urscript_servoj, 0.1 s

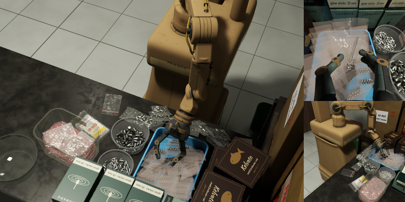R joints -27 76 100 -158 55 -114, 477 99 86, 76 -11 -64, -7 -99 9, 35, tips 0 -31 122, 10 17 122, -10 21 122. Torso joints 274. Camera 1074 286 1140, -58 -23 -78, -40 91 3
servoj([-0.4662, 1.3287, 1.7443, -2.7511, 0.9615, -1.9959])
rq_move(170)
set_thumb([0.000, -0.031, 0.122])
set_index([0.010, 0.017, 0.122])
set_middle([-0.010, 0.021, 0.122])
set_torso([0.274])

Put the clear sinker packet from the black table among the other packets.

servoj([-0.4677, 1.2774, 1.7921, -2.7467, 0.9583, -1.9980])
rq_move(144)
set_thumb([0.000, -0.030, 0.122])
set_index([0.010, 0.030, 0.123])
set_middle([-0.010, 0.030, 0.123])
